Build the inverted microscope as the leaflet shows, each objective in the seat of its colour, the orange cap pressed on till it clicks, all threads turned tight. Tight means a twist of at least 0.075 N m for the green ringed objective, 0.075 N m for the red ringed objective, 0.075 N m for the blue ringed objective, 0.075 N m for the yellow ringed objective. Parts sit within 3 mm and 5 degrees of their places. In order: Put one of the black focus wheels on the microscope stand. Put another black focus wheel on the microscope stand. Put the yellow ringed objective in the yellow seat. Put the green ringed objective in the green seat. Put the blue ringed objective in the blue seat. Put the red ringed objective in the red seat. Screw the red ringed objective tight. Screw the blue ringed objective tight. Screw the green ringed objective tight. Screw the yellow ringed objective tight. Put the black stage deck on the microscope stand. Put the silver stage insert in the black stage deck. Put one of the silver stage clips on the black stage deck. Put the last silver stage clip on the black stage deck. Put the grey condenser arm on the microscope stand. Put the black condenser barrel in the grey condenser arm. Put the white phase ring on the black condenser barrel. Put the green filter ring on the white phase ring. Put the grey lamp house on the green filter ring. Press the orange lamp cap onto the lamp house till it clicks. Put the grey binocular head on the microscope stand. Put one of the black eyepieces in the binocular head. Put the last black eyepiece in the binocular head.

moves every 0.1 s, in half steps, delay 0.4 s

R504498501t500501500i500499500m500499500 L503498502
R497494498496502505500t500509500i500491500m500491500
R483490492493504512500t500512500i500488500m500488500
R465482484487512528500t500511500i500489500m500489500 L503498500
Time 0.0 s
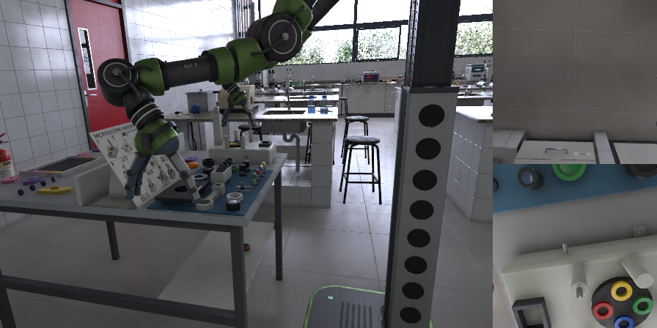C515 R484557639500600500405500532126t500425646i512574647m488574647e541471608 L451557412500600500595500468126t500575645i512426647m488426647e513481450

R451474475479522542500t500510499i500490499m500490499
R447468470475538549500t500511500i500489500m500489500
R456462465473554550500t500511500i500489500m500489500
R469460464475570539500t500512500i500488500m500488500
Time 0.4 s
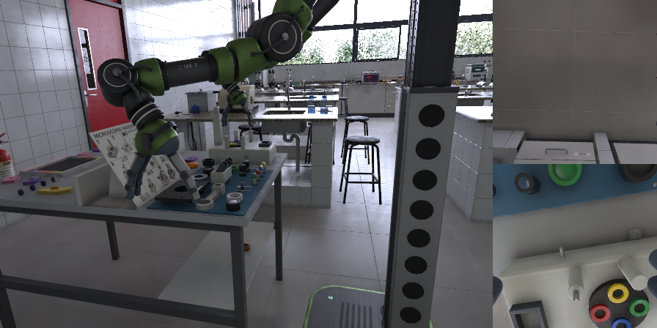C515 R482556638494600497406496534109t500436646i512562647m488562647e542472608 L451557413500600500595500468126t500575645i512426647m488426647e513481450

R482456461476580522500t500511500i500489500m500489500
R487456460475584504500t500501500i500500499m500500499
R492458461474584488500t500508500i500494500m500494500
R491464463476580479500t500504500i500496500m500496500 L502498501
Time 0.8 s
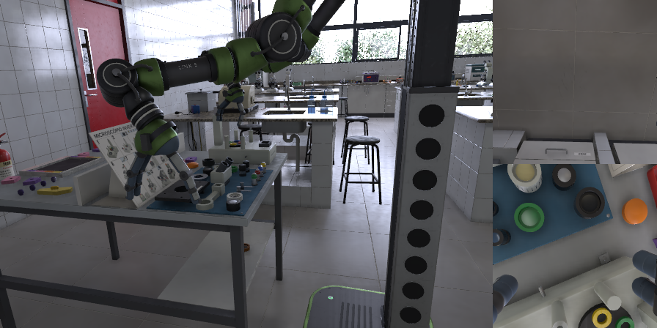C515 R473550633467594490422479559084t500449646i512550647m488550647e552481606 L451557412500600500595500468126t500575645i512426647m488426647e513481449

R489472464478572476500t500504500
R488482469482558481500t500505499i500495500m500495500
R491492476488542489500t500516498i500488499m500488499
R494498485494526495500t500505500i500496500m500496500
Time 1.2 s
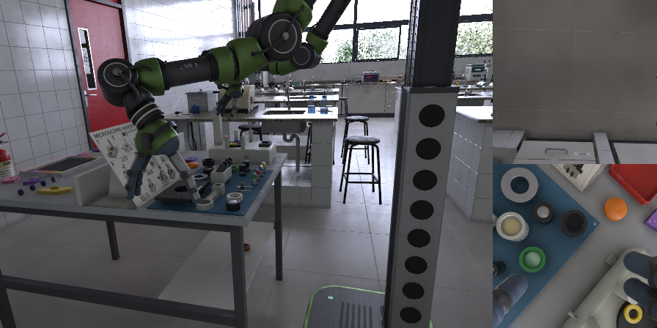C515 R470544626465593495458489590070t500457646i512543647m488543647e558486602 L451557412500600500595500468126t500575645i512426647m488426647e513481449

Rt500497500i500502500m500502500
hold
Ri500504500m500504500
hold
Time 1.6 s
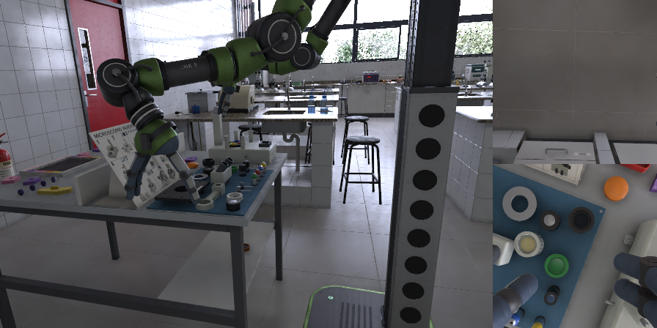C515 R468542622472596496484499599050t500467645i512535646m488535646e558487601 L451557412500600500595500468126t500575645i512426647m488426647e513481450

hold
hold
hold
R506498502
R506496502
